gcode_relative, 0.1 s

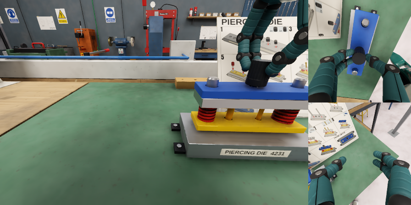R 574 -174 1073, 72 9 -69, 12 -99 0, 65, tips 0 -42 145, 12 40 147, -12 40 147. L 459 99 1015, 0 0 -100, -62 -79 0, 23, tips 0 20 145, 12 -20 146, -12 -19 146. Base. Head 46 26. Camera 172 66 1051, 63 65 -44, 72 -70 0

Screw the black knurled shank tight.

T1 G91 G1 X0.0 Y0.0 Z0.0 A0.0 B0.0 C0.0 S65.7
T2 G91 G1 X-0.2 Y0.4 Z-0.1 A0.1 B-0.1 C-11.7 S8.0
